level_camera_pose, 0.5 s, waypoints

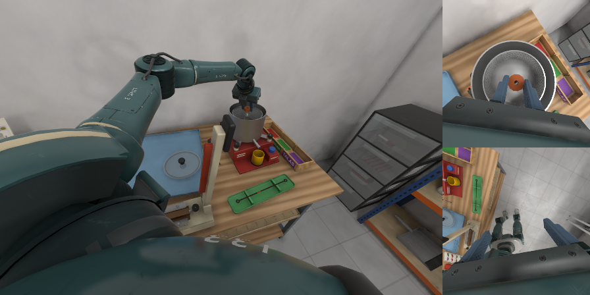R 365 34 58, 0 100 0, 77 0 -63, 110. L 126 340 647, 22 89 40, 88 0 -48, 30. Base. Head 39 43. Camera 1420, 0 68 73, 100 0 0
R591508264500600500577500437110 L531585412522589540588500452030 B500500500 E500500

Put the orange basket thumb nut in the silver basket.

L532589412522589541588500452000
